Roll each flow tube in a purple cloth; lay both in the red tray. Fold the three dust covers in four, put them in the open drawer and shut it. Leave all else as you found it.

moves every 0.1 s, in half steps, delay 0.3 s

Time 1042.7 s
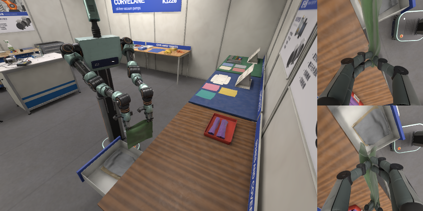C533 R436668440499600501448499585000t500493645i512507646m488508646e376606492 L471668461500600499448501585000t500514644i512499646m488498646e439599534

B484437529
B485439528
B486443525
B486446524
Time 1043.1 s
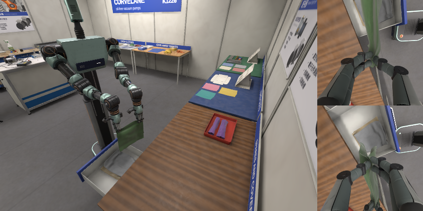C533 R420668435499600501440499580000t500493645i512507646m488508646e356606481 L453668459500600499440501580000t500514644i512499646m488498646e415599529

B487449523
B488453521
B489455520
B489461518
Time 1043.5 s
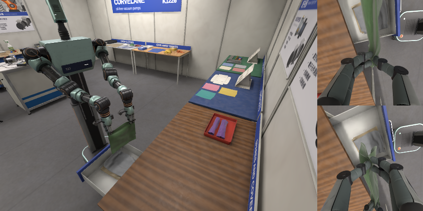C533 R407668429499600501434499575000t500493645i512507646m488508646e339606470 L438668456500600499434501575000t500514644i512499646m488498646e394599523

B490464516
B492468514
B493472513
B494478511
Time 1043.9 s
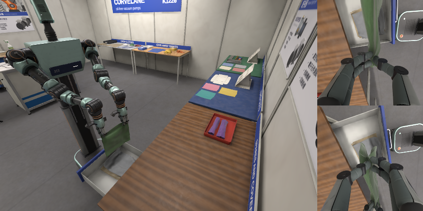C533 R397668424499600501429499571000t500493645i512507646m488508646e327606461 L427668453500600499429501571000t500514644i512499646m488498646e378599517

B495483508
B496487506
B498491504
hold
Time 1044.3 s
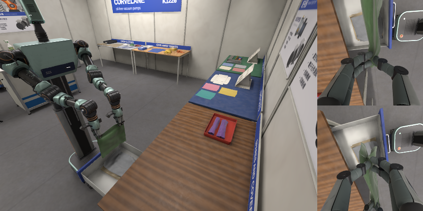C533 R391669420499600501427499568000t500493645i512507646m488508645e320606455 L420668451501600500427501568000t500514644i512499646m488498646e369599512

hold
hold
hold
hold
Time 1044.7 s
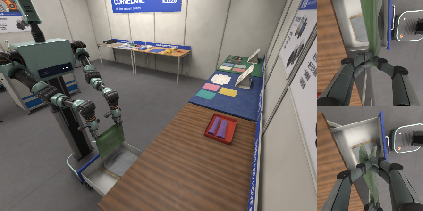C533 R390668419499600501426499567000t500493645i512507646m488508645e318606452 L417668450501600499426501567000t500514644i512499646m488498646e366599511

R494496502
hold
hold
hold
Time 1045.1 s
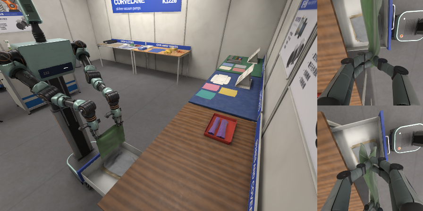C533 R390668420499600501426499567000t500493645i512507646m488508645e318606453 L418668450500600499426501567000t500514644i512499646m488498646e366599511

hold
hold
hold
hold
